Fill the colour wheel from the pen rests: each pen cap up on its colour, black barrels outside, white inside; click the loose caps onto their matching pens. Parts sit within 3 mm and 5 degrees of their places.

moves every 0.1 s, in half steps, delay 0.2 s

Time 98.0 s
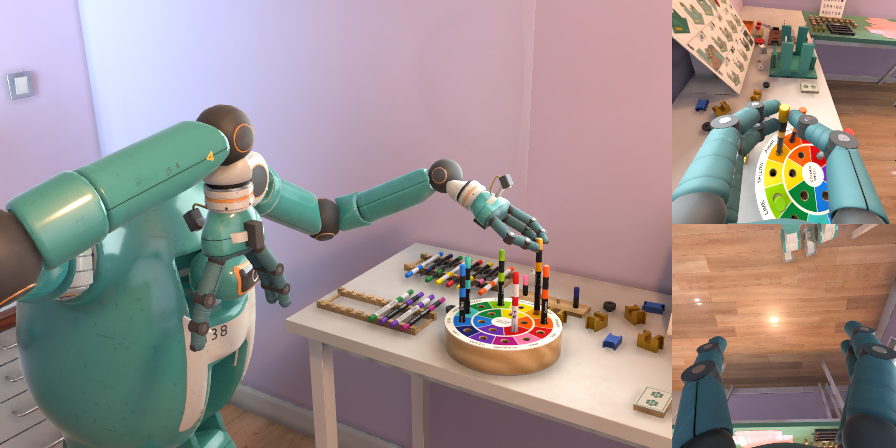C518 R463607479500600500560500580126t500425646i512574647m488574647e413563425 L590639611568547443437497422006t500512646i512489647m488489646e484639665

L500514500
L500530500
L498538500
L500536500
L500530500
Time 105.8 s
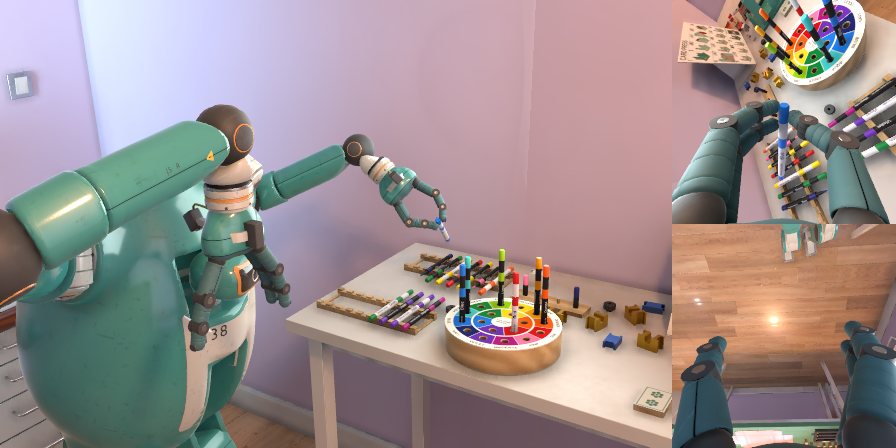C518 R463607479500600500560500580126t500425646i512574647m488574647e413563425 L547634648570556456430563467007t500512645i512488647m488488646e439633681

L527420414448484505500e553496501
L527420414446486505500
L528418416446488505500
L528428418448490507500
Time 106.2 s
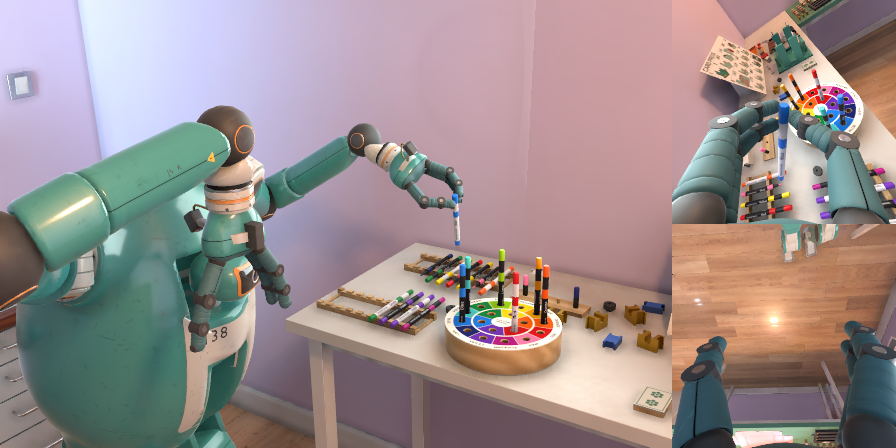C518 R463607479500600499560500580126t500425646i512574647m488574647e414563424 L553618631574542448433545441007t500512645i512488647m488488646e447632681

L527446420451492509500
L524474429455494508500
L517502446465496506500
L511524468478498504500
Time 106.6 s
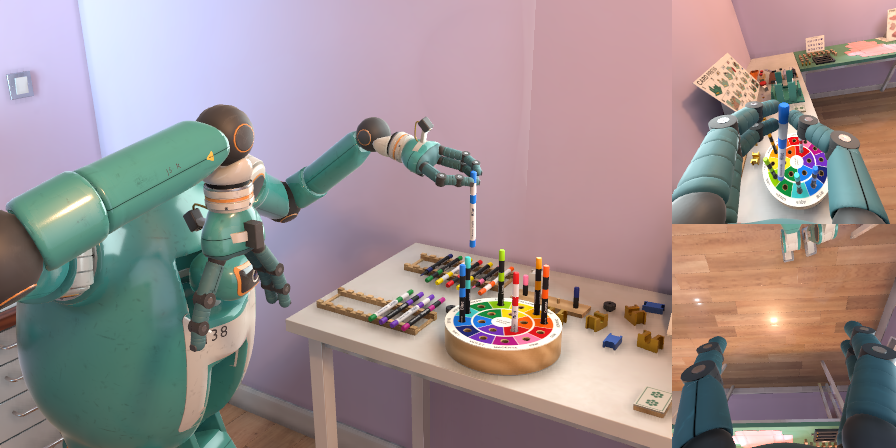C518 R463607479500600500560500580126t500425646i512574647m488574647e414563425 L559604611576524440436512424007t500512645i512488647m488488646e463634678

L505556483488500502500
L502592489494500501500
L503608495496500499500
L502598498
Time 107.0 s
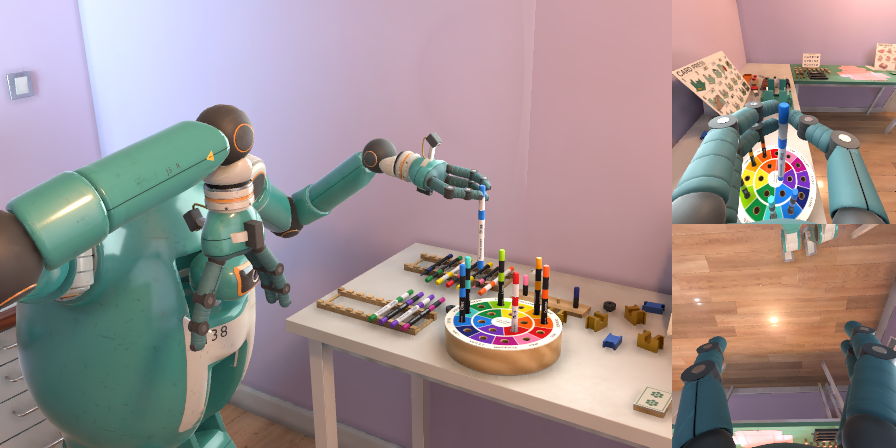C518 R463607479500600500560500580126t500425646i512574647m488574647e414563425 L561616606576519438437501422007t500512645i512488647m488488646e460643673

L500576498498500500500t500494498i500506497
L500552498
L502530498
L500512498500500502500
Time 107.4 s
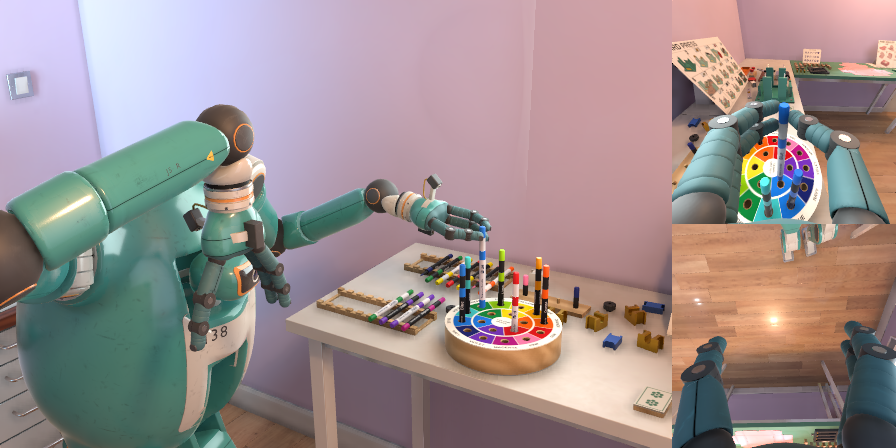C518 R463607479500600500560500580126t500425646i512574647m488574647e414563425 L561633605577517438437500422007t500513645i512488646m488488646e452651668

L500502500
hold
hold
L500502500501500504500
L502504500501500508500
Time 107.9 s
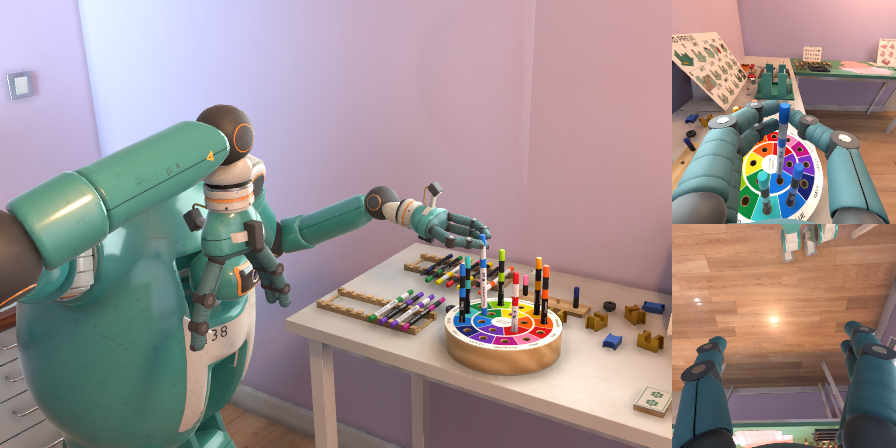C518 R463607479500600500560500580126t500425646i512574647m488574647e414563425 L561634605576518438437500422007t500513645i512488646m488488646e452651668

L502506500
L500510500
L500516500
L500516500
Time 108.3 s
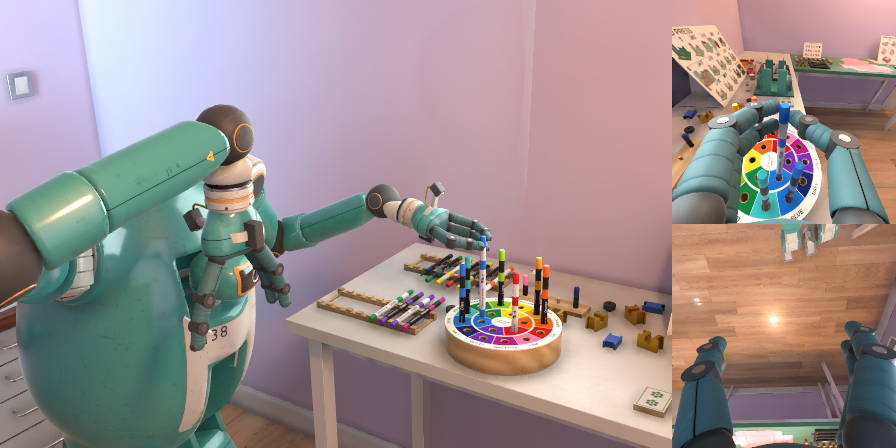C518 R463607479500600500560500580126t500425646i512574647m488574647e414563425 L561636605576521438437498422007t500513645i512488646m488488646e453651668

L500518500
L500518498502500502500
L500512498510500512500
L502508498518502523500
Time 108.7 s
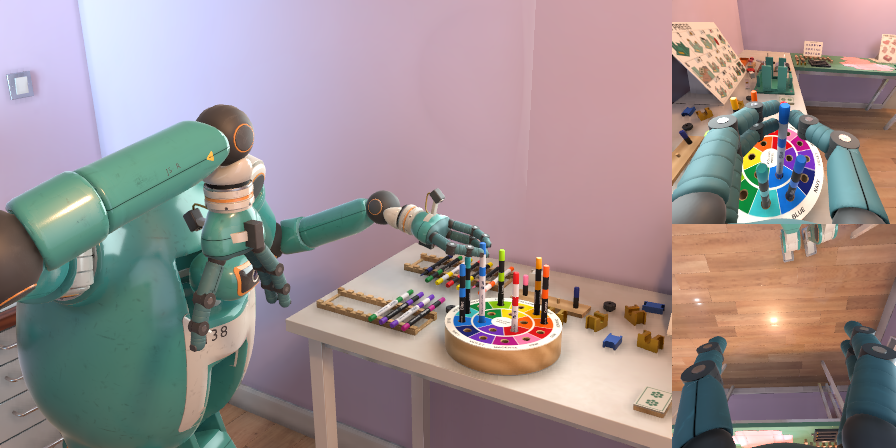C518 R463607479500600500560500580126t500425646i512574647m488574647e414563425 L561640605576521438437498422007t500513645i512488646m488488646e451652668

L502510500523502528500
L502514500524500530500i500504499
L502518498524500530500
L502522500524500530500
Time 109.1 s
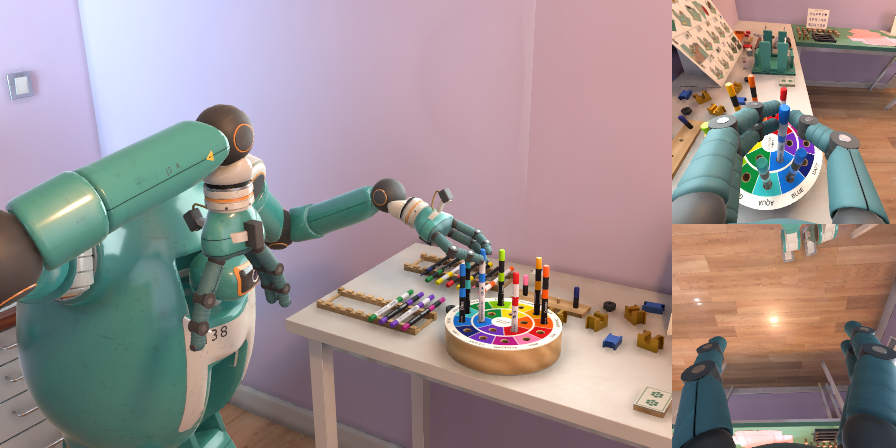C518 R463607479500600500560500580126t500425646i512574647m488574647e414563425 L561643605569544443437498423007t500512645i512489646m488488646e460643673

L502526500524500530500
L502524498521500527500
L502516500513500516500
hold
